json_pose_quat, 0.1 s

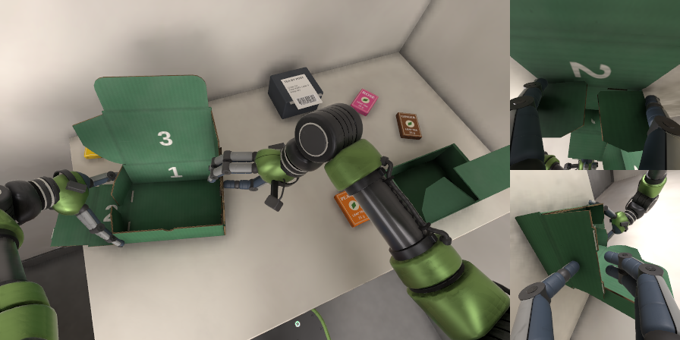R 485 50 150, 27 83 -48, 15 46 88, 37, tips 0 -32 145, 12 22 146, -12 23 147. L 530 276 21, -16 -65 -74, 97 -23 -1, 126, tips 0 82 142, 12 -75 146, -12 -86 141. Base. Camera 245 84 636, 44 -19 -88, -28 -96 6
{"right": {"position": [0.485, 0.050, 0.150], "rotation": [0.080, 0.134, 0.850, 0.504], "gripper": 0.037, "thumb": [0.000, -0.032, 0.145], "index": [0.012, 0.022, 0.146], "middle": [-0.012, 0.023, 0.147]}, "left": {"position": [0.530, 0.276, 0.021], "rotation": [0.217, 0.732, 0.580, -0.283], "gripper": 0.126, "thumb": [0.000, 0.082, 0.142], "index": [0.012, -0.075, 0.146], "middle": [-0.012, -0.086, 0.141]}, "base": [0.000, 0.000, 0.000]}

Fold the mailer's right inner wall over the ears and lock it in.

{"right": {"position": [0.490, 0.080, 0.149], "rotation": [0.086, 0.131, 0.825, 0.544], "gripper": 0.035, "thumb": [0.000, -0.030, 0.146]}, "left": {"position": [0.528, 0.274, 0.020], "rotation": [0.221, 0.734, 0.578, -0.282], "thumb": [0.000, 0.073, 0.146], "index": [0.012, -0.074, 0.146], "middle": [-0.012, -0.072, 0.147]}}
